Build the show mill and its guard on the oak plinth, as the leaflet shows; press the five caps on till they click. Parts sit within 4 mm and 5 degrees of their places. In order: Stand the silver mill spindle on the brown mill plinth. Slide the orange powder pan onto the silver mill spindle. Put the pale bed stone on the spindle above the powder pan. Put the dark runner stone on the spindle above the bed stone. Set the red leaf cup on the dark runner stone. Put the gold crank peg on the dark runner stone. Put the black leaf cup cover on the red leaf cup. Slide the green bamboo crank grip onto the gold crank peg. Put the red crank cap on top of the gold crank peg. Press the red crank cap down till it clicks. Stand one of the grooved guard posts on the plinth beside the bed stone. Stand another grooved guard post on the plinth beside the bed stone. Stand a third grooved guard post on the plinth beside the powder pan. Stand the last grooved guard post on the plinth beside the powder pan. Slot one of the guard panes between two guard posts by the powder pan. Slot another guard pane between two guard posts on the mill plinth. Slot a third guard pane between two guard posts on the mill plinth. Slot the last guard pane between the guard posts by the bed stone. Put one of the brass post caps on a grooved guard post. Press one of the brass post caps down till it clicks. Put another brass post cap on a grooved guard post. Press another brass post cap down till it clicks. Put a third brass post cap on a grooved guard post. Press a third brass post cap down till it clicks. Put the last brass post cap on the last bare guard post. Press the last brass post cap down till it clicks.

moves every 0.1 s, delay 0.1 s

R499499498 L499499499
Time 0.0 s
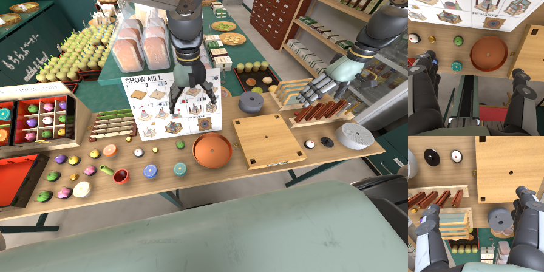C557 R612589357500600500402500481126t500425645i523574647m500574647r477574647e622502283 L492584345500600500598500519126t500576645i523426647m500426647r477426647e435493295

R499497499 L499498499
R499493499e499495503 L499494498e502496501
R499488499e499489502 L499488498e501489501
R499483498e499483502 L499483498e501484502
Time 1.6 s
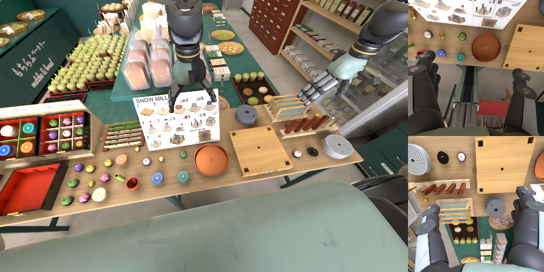C557 R612587357499600500402500481126t500425645i523574647m500574647r477574647e622502283 L492582345500600500598500519126t500576645i523426647m500426647r477426647e435494294

R499479498e499480502 L499480499e502481501
R499479498e499480502 L499480498e502481501
R499479498e499480503 L499480498e502481501
R499479499e499480503 L499479498e502481502
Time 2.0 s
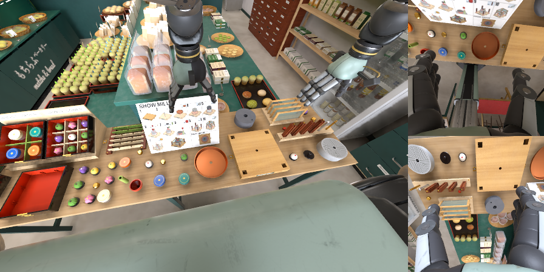C557 R612587357499600500402500481126t500425645i523574647m500574647r477574647e622502283 L492582345500600500598500519126t500576645i523426647m500426647r477426647e435494294

R499479499e499480503 L499479498e502481502
R499479498e499479502 L499479499e502480501
R499481498e500481503 L499482499e502482502
R499486498e500484504 L499486498e501485504
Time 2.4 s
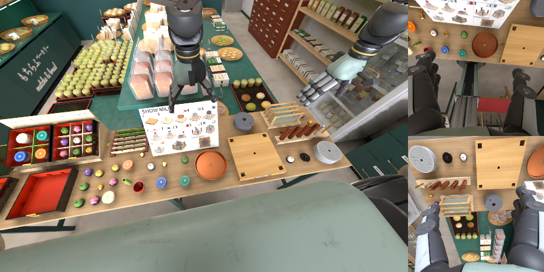C557 R612587357500600500402500481126t500425645i523574647m500574647r477574647e622502283 L492583345500600500598500519126t500576645i523426647m500426647r477426647e435494294

R499492498e500490503 L499492498e501492503
Le502498501
hold
hold
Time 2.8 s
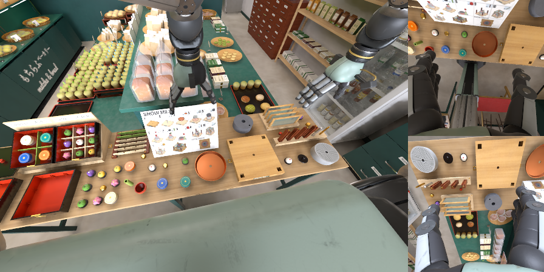C557 R612589357499600500402500481126t500425645i523574647m500574647r477574647e622502283 L492584345500600500598500519126t500576645i523426647m500426647r477426647e435493295

hold
hold
L498504506500493500500
L497510515500486500500
L496513519500483500500
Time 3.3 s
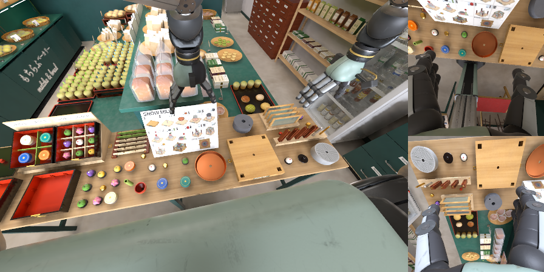C557 R612589357500600500402500481126t500425645i523574647m500574647r477574647e622502283 L492585346500600500597500523126t500576645i523426647m500426647r477426647e435494296

L496513519500482500500
L496513518501483500500
R499498498 L496512517501483500500
L497509514500486500500
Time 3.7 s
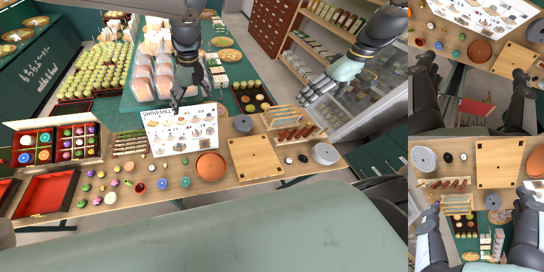C557 R612589357500600500402500481126t500425645i523574647m500574647r477574647e622502283 L490591355500600500588500548126t500576645i523426647m500426647r477426647e438501300

L498507510500489500500
L499504505
hold
L498499498501500500500
